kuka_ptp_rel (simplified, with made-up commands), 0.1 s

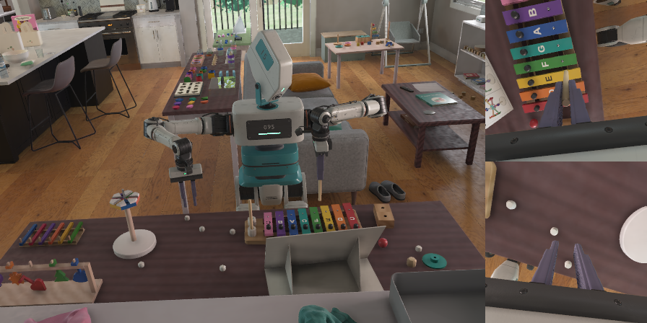R joints 115 65 -108 103 -79 92 26, 440 -349 889, 0 0 -100, 19 -98 0, 29. L joints 122 44 -101 106 115 -95 -32, 413 192 970, -1 1 -100, -100 4 1, 11. Torso joints 249. Base. Camera 1961 -49 1830, -89 -4 -45, -1 100 -7

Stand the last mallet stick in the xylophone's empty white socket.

R: PTP_REL {A1 0.18, A2 -0.05, A3 0.09, A4 -0.12, A5 0.15, A6 0.24, A7 -0.05}
L: PTP_REL {A1 -0.09, A2 -4.29, A3 0.29, A4 -2.11, A5 0.81, A6 0.85, A7 1.95}
L: GRIP(0.4)
SET_torso({t1 -2.0})
